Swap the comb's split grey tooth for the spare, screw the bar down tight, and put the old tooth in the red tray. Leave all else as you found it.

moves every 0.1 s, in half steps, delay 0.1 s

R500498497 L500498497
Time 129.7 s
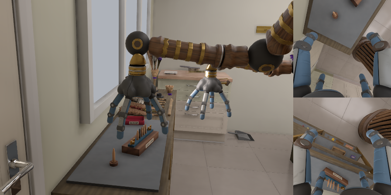C514 R582594570500600500456500410195t500390679i609500679m500609679r391500679e682530542 L492578467500600500544500590195t500610679i610500679m500390679r390500679e596514458

B501498500
B505492500
B511483500
B517475500
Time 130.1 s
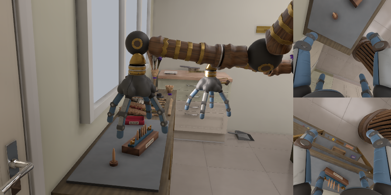C514 R581594573500600500456500410195t500390679i609500679m500609679r391500679e682530547 L491577470500600500544500590195t500610679i610500679m500390679r390500679e595514462

B521468500
B525461500
R503500500 B529456500
L505498497 B531453500
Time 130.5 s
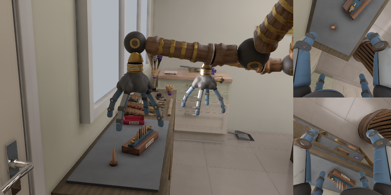C514 R579595594500600500456500410195t500390679i609500679m500609679r391500679e679530566 L489578491500600500544500590195t500610679i610500679m500390679r390500679e592513481

B532450501
B533449501
B533450500
B532451500
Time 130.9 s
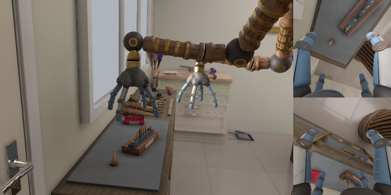C514 R576594617500600500456500410195t500390679i609500679m500609679r391500679e677530586 L486578513500600500544500590195t500610679i610500679m500390679r390500679e590514501

B530454500
B527458500
B524464500
B519470500
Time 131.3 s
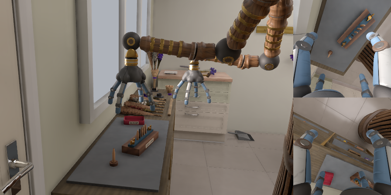C514 R573595640500600499456499410195t500390679i609500679m500609679r391500679e674530609 L483578537500600499544501590195t500610679i610500679m500390679r390500679e587514525

B514478500
B509486500
hold
hold
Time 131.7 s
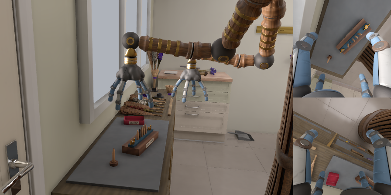C514 R572595650500600499456499410195t500390679i609500679m500609679r391500679e672530622 L482578547500600499544501590195t500610679i610500679m500390679r390500679e586514537

hold
hold
hold
hold
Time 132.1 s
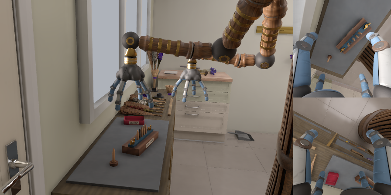C514 R572594649500600500456500410195t500390679i609500679m500609679r391500679e672530622 L482578545500600500544500590195t500610679i610500679m500390679r390500679e586514537

hold
hold
hold
hold
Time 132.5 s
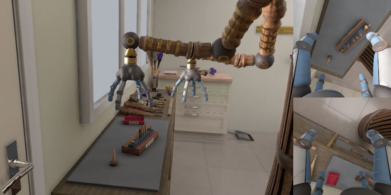C514 R572595650500600499456500410195t500390679i609500679m500609679r391500679e672530622 L482578546500600500544500590195t500610679i610500679m500390679r390500679e586514537

hold
Le493518483
Le488538462
Le485546454
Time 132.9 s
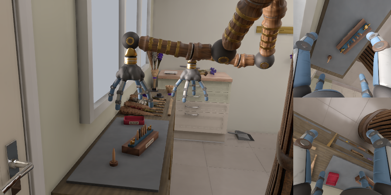C514 R572594650500600500456500410195t500390679i609500679m500609679r391500679e672530622 L482578546500600499544501590195t500610679i610500679m500390679r390500679e585518533

Le482544454
Le480540453
Le478536454
Le478534454
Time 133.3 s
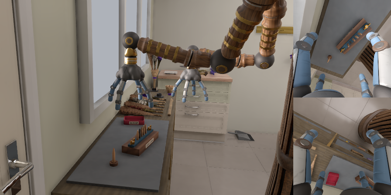C514 R572594649500600500456500410195t500390679i609500679m500609679r391500679e672530622 L482578546500600499544501590195t500610679i610500679m500390679r390500679e583525525

Le476530456
Le476526458
Le474524460
Le475520461
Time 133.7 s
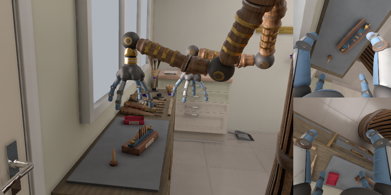C514 R572594650500600500456500410195t500390679i609500679m500609679r391500679e672530622 L482578546500600499544501590195t500610679i610500679m500390679r390500679e578532515

Le475518461
Le475516464
Le474514467
Le475510468
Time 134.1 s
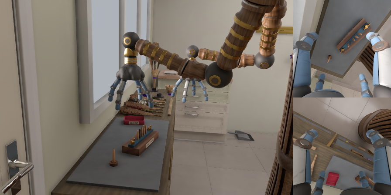C514 R572594649500600500456500410195t500390679i609500679m500609679r391500679e672530622 L482578546500600499544501590195t500610679i610500679m500390679r390500679e574537506

Le477510470
Le477508474
hold
hold
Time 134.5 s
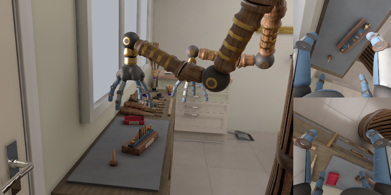C514 R572594649500600500456500410195t500390679i609500679m500609679r391500679e672530622 L482578546500600499544501590195t500610679i610500679m500390679r390500679e569540498

R493500490500512500500t500501500i499500500m500499500r501500500e492496510 L502502496502514499500t500499500i499500500m500501500r501500500
R485500481498528501500t500507500i494500500m500494500r506500500e487492516 L503506493502528499500t500493500i493500500m500507500r507500500
R474502470498548501500t500512500i488500500m500488500r512500500e480494514 L502510489503546500500t500488500i488500500m500512500r512500500
R464504459497562500500t500511500i489500500m500489500r511500500e466516487 L502514489504562499500t500489500i488500500m500512500r512500500
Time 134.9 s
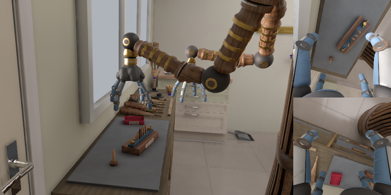C514 R569595647500600499443499418190t500395679i605500679m500605679r395500679e672530623 L482579546500600500557500582191t500605679i605500679m500395679r395500679e569540497

R461504454496570501500t500508500i489500500m500489500r511500500e452542456 L502516486504570499500t500492500i489500500m500511500r511500500
R460504453496572501500t500505500i489500500m500489500r511500500 L502516486504572499500t500495500i489500500m500511500r511500500
R460504453497574500500t500505500i489500500m500489500r511500500 L502516486504572499500t500495500i489500500m500511500r511500500
R458504454496574498500t500506500i489500500m500489500r511500500 L504516488506570501500t500494500i489500500m500511500r511500500
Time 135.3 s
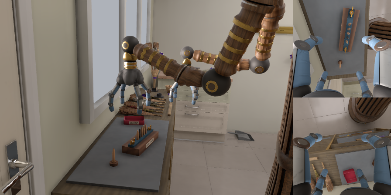C514 R559596637498600496406497465162t500407679i589500679m500589679r411500679e660539611 L482583543501600503594498535163t500593679i589500679m500411679r411500679e568543490

R459506455496574498500t500507500i489500500m500489500r511500500 L505514489506570501500t500493500i489500500m500511500r511500500
R461506454496574498500t500508500i489500500m500489500r511500500 L504516488506572501500t500492500i489500500m500511500r511500500
R460506453496572498500t500508500i489500500m500489500r511500500 L502516489507572503500t500491500i489500500m500511500r512500500
R460504453498572497500t500509500i489500500m500489500r511500500 L502516489507572503500t500491500i488500500m500512500r512500500
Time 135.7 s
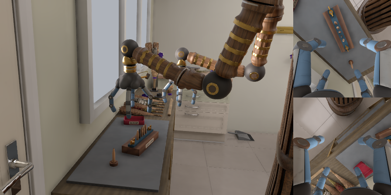C514 R550598627497600493402499521140t500416679i576500679m500576679r424500679e648547596 L483587542503600506598499481140t500584679i576500679m500424679r424500679e567545485

R458504454498574497500t500509500i489500500m500489500r511500500 L504516488505572504500t500491500i488500500m500512500r512500500
R459504455495574496500t500509500i488500500m500488500r512500500e461506476 L504516488505570504500t500491500i488500500m500512500r512500500
R461506454495572496500t500509500i488500500m500488500r512500500e469500490 L504514488508570504500t500491500i488500500m500512500r512500500
R461506454495572496500t500509500i488500500m500488500r512500500 L504516488508572504500t500490500i488500500m500512500r512500500
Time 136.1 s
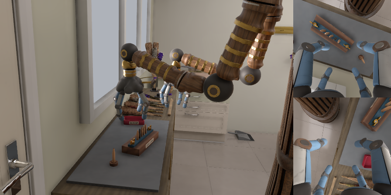C514 R540599618497600491429504570115t500427679i563500679m500563679r437500679e639549588 L483590540504600509574503432115t500572679i562500679m500438679r438500679e568546481

R459504455495574496500t500511500i487500500m500487500r513500500 L504516488506572505500t500488500i488500500m500512500r512500500
R459504455494574495500t500512500i487500500m500487500r513500500 L504516488506570505500t500488500i487500500m500513500r513500500
R459504455494574495500t500512500i487500500m500487500r513500500 L502516489506570505500t500488500i487500500m500513500r513500500
R459504455494574495500t500513500i487500500m500487500r513500500 L503516490507572507500t500487500i487500500m500513500r513500500
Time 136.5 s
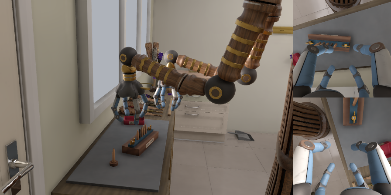C514 R531600608496599489478510597086t500441679i548500679m500548679r452500679e633549587 L484594537505599511527509404086t500558679i547500679m500453679r453500679e568547477

R459504455494574495500t500513499i487500499m500487499r513500499e475494510 L504514488507572507500t500487500i487500500m500513500r513500500
R460504457494574495500t500513499i487500499m500487499r513500499e475494513 L504514488507570507500t500487500i487500500m500513500r513500500
R462504456493572493500t500513500i487500500m500487500r513500500e472494510 L504516488509570509500t500487500i487500500m500513500r513500500
R461504454493572493500t500512500i488500500m500488500r512500500e470494506 L505516489509572509500t500487499i487500499m500513499r513500499
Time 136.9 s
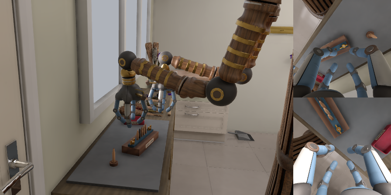C514 R522602598495599486534515593055t500457679i533500679m500533679r467500679e627547588 L484598535506599513473514405054t500542679i532500680m500468680r468500680e569548473

R459506455493574493500t500511500i488500500m500488500r512500500e469492505 L505516489509572509500t500487499i487500499m500513499r512500499
R460510457493572493500t500512500i494500500m500494500r506500500e470492502 L503518490509570509500t500487499i494500499m500506499r506500499
R464516459493566493500t500512500i494500500m500494500r506500500e471494501 L503526490510568510500t500489500i495500500m500505500r505500500
R469522463494556495500t500512500 L505532494510564510500t500497500i498500499m500502499r502500499
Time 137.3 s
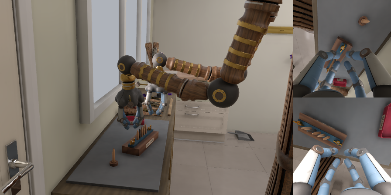C514 R513605589494599484577515562030t500472679i523500679m500523679r477500679e621546588 L485603534507598516427516433028t500526678i522500679m500478679r478500679e570548471

R478526472495540496500t500503498i492500497m500492497r508500497 L507536495506548508500t500495497i486500494m500514494r514500494
R485528479496528498500t500511494i480500489m500480489r520500489 L506536501503532505500t500498500i499500500m500501500r501500500
R491530484497518500500t500501500i497500499m500498499r503500499 L507536503502520503500t500497501
R494532487500510500500t500509497i491500495m500491495r509500495 L505534504502510503500
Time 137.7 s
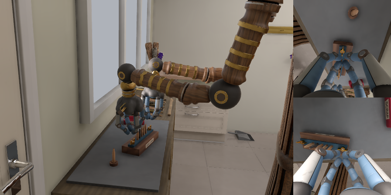C514 R508610584493598483590514542010t500481676i511499674m500511675r489499674e618546588 L485610534508598517412515456018t500522678i515500677m500485677r485500677e570549469

R497528492500504500500t500512494i484501490m500484490r516501490 L505528504501504502500t500498499i497500499m500503499r503500499
R501522494t500498502i508501503m500507503r492501503 L504520502t500489493i482500490m500518490r518500490
R502512496i510501505r490501505 L503510500t500498500i501500500m500499500r499500500
Lt500501502i506500503m500494503r494500503
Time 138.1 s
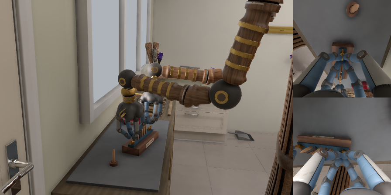C514 R507616583493598483591514539013t500482677i515500676m500515677r485500676e617546586 L486616535508598517410515459007t500516675i511501675m500489675r489501675e571549469

hold
hold
hold
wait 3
R503496500 L503496500
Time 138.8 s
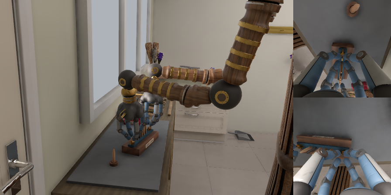C514 R507616583493598483591514539020t500480679i519500679m500520678r481500679e617546586 L486616535508598517410515459019t500520679i519500679m500481679r481500679e571549469

hold
hold
hold
R503510500500502500500 L502508499501504502500
R504520502500504500500 L501518502
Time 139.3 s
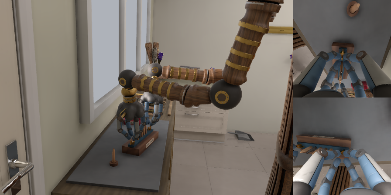C514 R508616583493598483591514539020t500480679i519500679m500520678r481500679e617546586 L486616535508598517410514459019t500520679i519500679m500481679r481500679e571549469

R503524500500498503500 L501524502500498500500
R503522500501484504500 L501522502499486498500
R503514500504452509500 L502512499497460492500
R502502499508422514500 L503502498496434488500
